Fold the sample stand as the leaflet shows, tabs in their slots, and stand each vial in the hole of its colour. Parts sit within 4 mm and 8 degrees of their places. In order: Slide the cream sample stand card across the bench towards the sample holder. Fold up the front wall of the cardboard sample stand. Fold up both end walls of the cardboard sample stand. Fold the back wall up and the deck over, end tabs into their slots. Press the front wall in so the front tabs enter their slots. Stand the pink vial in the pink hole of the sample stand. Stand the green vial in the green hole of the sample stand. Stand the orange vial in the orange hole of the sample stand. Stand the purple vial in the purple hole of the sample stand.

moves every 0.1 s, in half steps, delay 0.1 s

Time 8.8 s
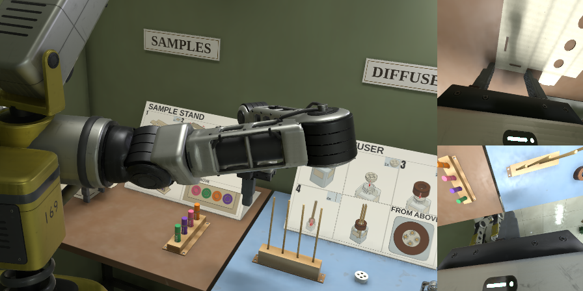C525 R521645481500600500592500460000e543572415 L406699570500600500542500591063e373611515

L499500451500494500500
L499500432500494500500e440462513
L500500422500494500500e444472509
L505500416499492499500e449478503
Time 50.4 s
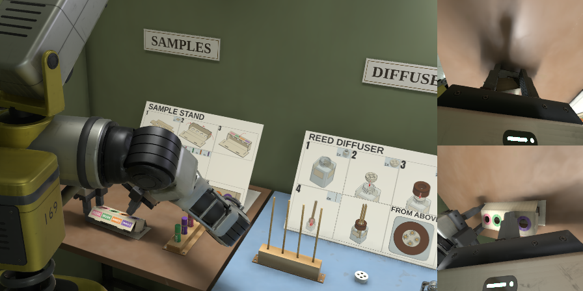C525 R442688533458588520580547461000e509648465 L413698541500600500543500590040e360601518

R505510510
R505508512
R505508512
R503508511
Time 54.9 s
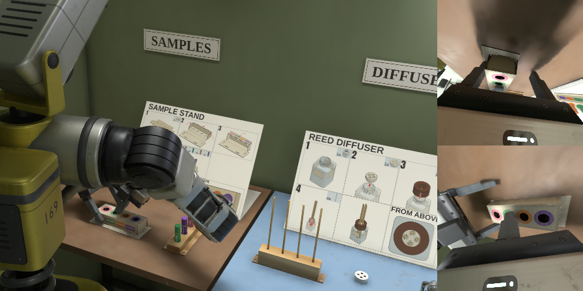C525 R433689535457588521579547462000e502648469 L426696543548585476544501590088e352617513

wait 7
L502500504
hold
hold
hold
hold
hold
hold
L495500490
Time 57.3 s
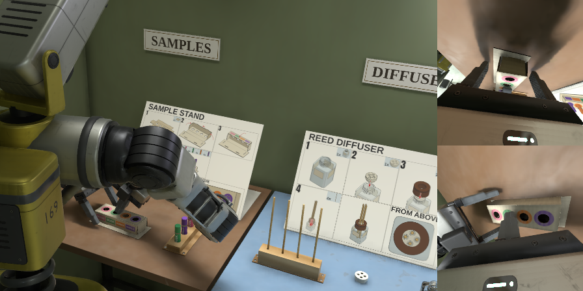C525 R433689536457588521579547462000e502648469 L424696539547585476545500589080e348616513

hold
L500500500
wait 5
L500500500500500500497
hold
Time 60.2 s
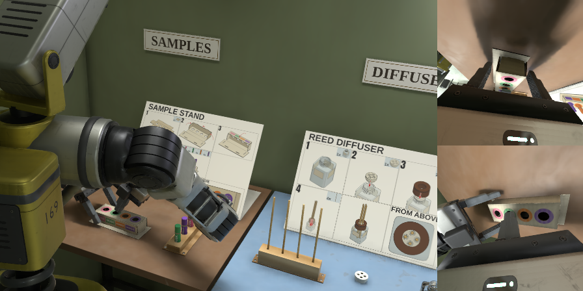C525 R433687535458588520579547461000e503648470 L424696539548585476545500589075e347616513

hold
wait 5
R500500497
hold
hold
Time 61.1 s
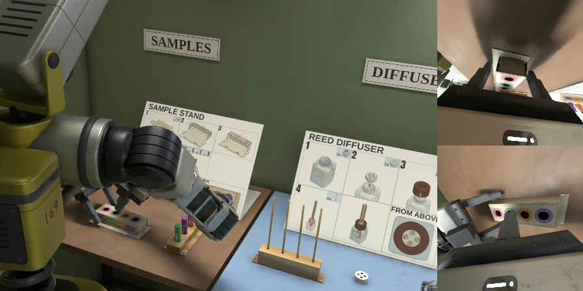C525 R433687535458588520580547462000e503648470 L424696539548585476545500589075e347616512

hold
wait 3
R526470477495500490526 L502498504
R557444457489502479500 L499492507501498501500
R588448461487500472500 L482474511505498510500
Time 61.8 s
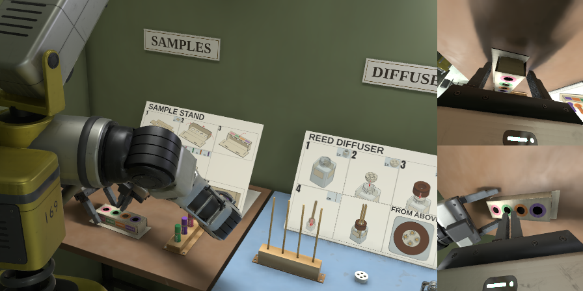C525 R439681530465592517583539459026e507646470 L424695539547585476545500589075e348616513

R615466474486498471500 L458456516510500519500
R628478486486496471500 L444448533516500530500e487422515
R634486491486496471500 L438452552519498539500
R639490495486496471500 L443474573518496537500
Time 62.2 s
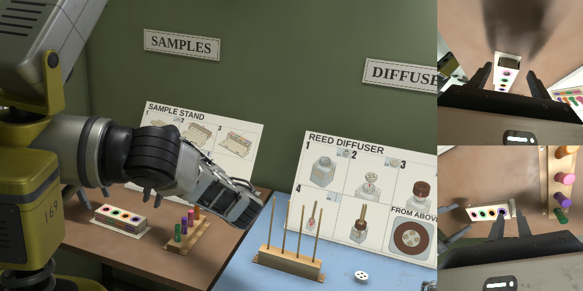C525 R466675527485599507590516459026e519637468 L413685547528595486544500590075e345601515

R630498496486496474500 L451500588515496532500
R591520498490496481500 L457512593513496528500
R547544499495498490500 L461512589510496525500
R518548500498500496500 L466510574508496521500
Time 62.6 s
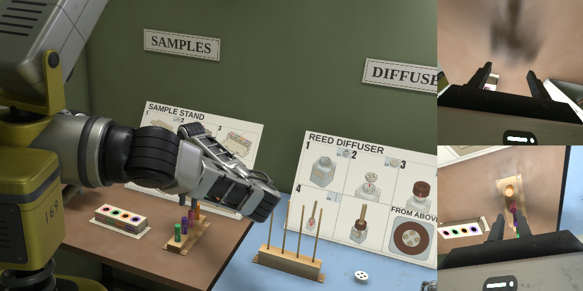C525 R486679526499600500592501461026e524633466 L403685566507600496541501591075e357601517

R506540500 L475506555508498515500
R500526500 L487504529506500508500
R499514499
R497506500
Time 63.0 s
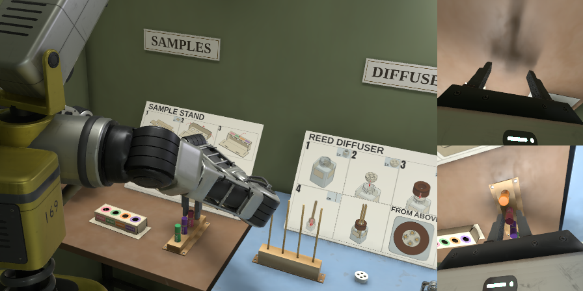C525 R487685526500600500592500460026e524634464 L399686573500600499540500592075e364604517

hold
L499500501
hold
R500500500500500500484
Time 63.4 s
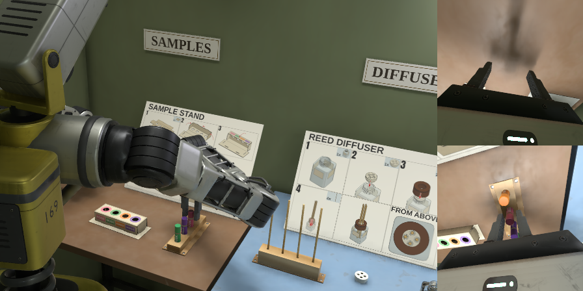C525 R486686526500600500592500460026e524635465 L399686573500600500540500592075e363604517

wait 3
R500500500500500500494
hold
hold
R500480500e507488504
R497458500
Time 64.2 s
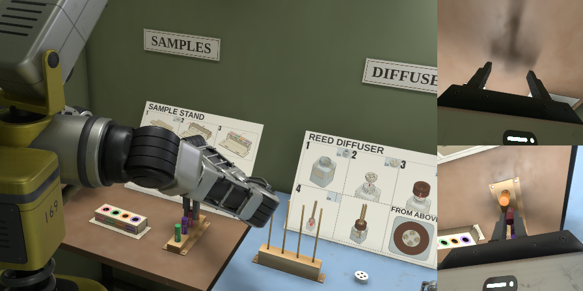C525 R486685526500600500592500460015e524634465 L399686573500600500540500592075e363604517

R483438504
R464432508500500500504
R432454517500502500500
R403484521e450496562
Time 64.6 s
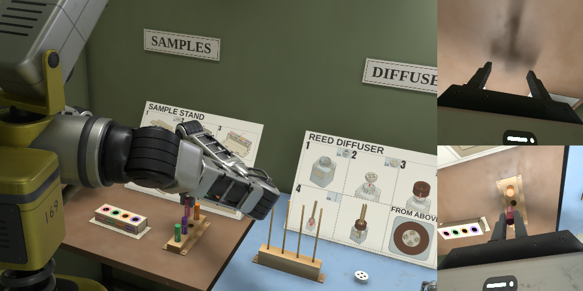C525 R481672527500600501592501460016e521632472 L399686573500600500540500592075e363604517

R391500523499502499500e440496564
R391500523500504500500e428504559
R391500523e419508551
R389500525501502501500e415504547
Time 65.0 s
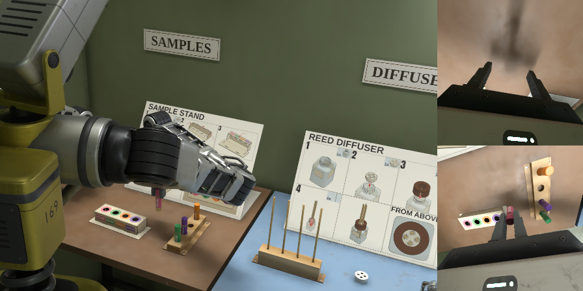C525 R457672532500600500591500458015e505632485 L399686573500600500540500592075e363604517

R389500525e410498543
R392500524500502500500e409494539
R399502523500504500500e413490532
R412508518
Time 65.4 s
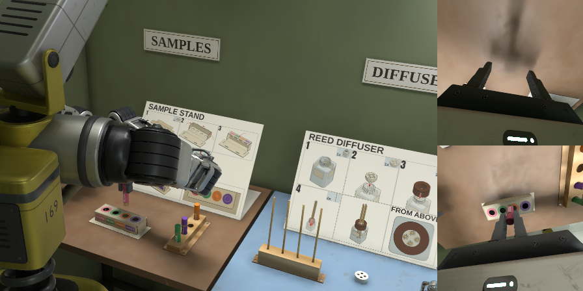C525 R433672537500600499590499456015e485631493 L399686573500600500540500592075e363604517

R445520510
R479530505
R499524501501500501500
R500508500
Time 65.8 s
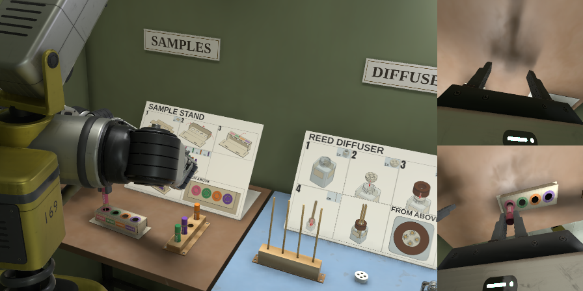C525 R423676539501600499590499456015e478631494 L399686573500600500540500592075e363604517

hold
hold
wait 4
R500504500
R501508499
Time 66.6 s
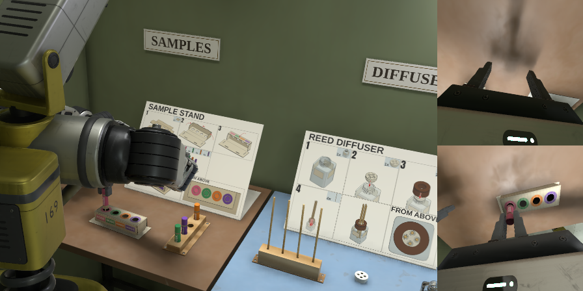C525 R423677539500600500590500456015e478631494 L399686573500600500540500592075e363604517

R501510499
R500510500
R500512500
R500512500
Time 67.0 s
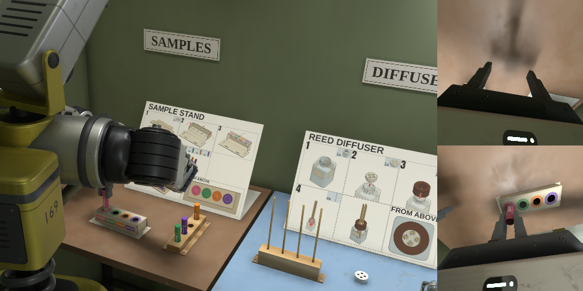C525 R423679539500600500590500456015e478632493 L399686573500600500540500592075e363604517

R500510500
R500510500
R500512500
R500512500
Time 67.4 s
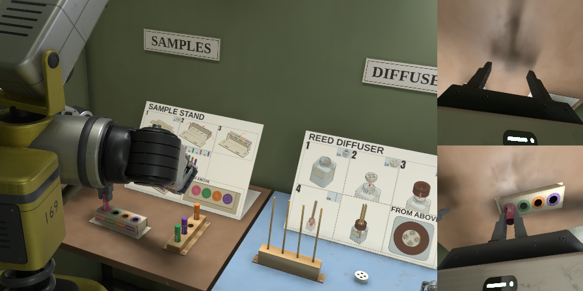C525 R423682539500600500590500456015e478633493 L399686573500600500540500592075e363604517

R499510501
R500510500
R500512500
R500512500
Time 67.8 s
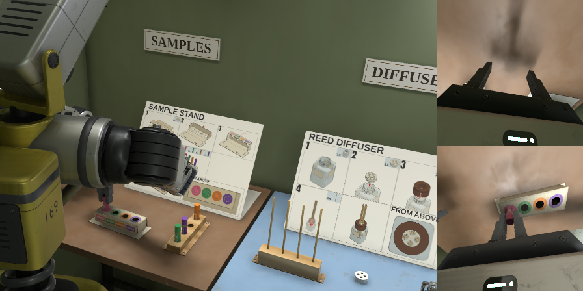C525 R423684539500600500590500456015e478634492 L399686573500600500540500592075e363604517

R500512500
R500508500
R500504500
hold
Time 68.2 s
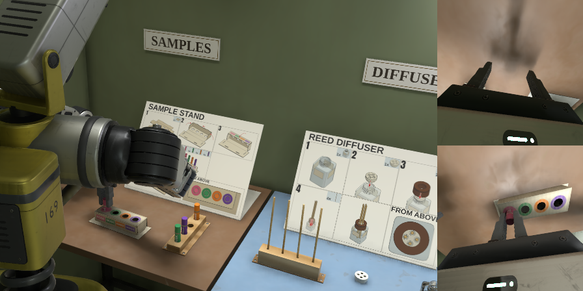C525 R423686539500600500590500456015e477634492 L399686573500600500540500592075e363604517

hold
R500500500500500500511
hold
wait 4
R500482500
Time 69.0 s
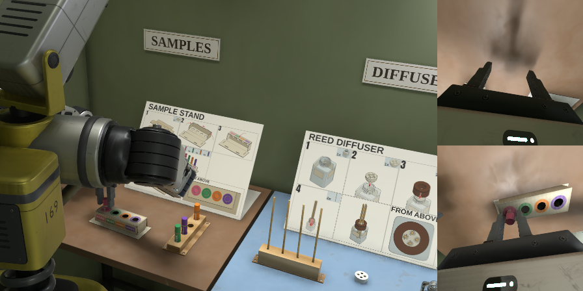C525 R423686539500600500590500456026e477634492 L399686573500600500540500592075e363604517

R504462498
R523448486
R547448472
R574466459500498500500e581504478
